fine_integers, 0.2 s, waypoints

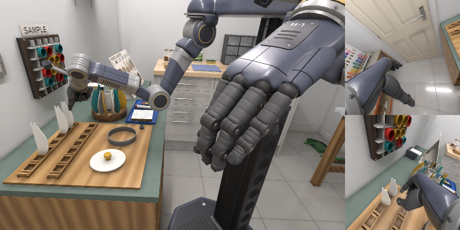R 569 -384 147, 34 -11 -93, -28 -96 1, 7, tips 15 31 124, 16 62 125, 7 43 74, -10 40 66, -21 39 60. L 361 312 358, 0 0 -100, -100 0 0, 96, tips 15 12 123, 21 -106 124, 4 -106 125, -13 -107 122, -28 -104 102. Base. Camera 537 449 485, -43 -79 -44, -89 46 5
56905,-38432,14713,30029,-4196,5484,680,1493,3099,12444,1557,6225,12548,650,4334,7414,-982,4034,6613,-2143,3889,5955,36082,31185,35842,22207,-22194,12,9600,1509,1203,12307,2107,-10567,12423,401,-10620,12530,-1251,-10689,12155,-2811,-10438,10221,0,0,0

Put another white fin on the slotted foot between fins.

58392,-37660,14127,29121,-6058,6617,667,1445,3145,12423,1511,6268,12545,647,4338,7428,-985,4038,6630,-2120,3889,5956,36081,31201,35837,22211,-22199,14,9600,1509,1203,12308,2107,-10566,12423,401,-10620,12530,-1251,-10689,12155,-2811,-10438,10221,-11,-9,-2
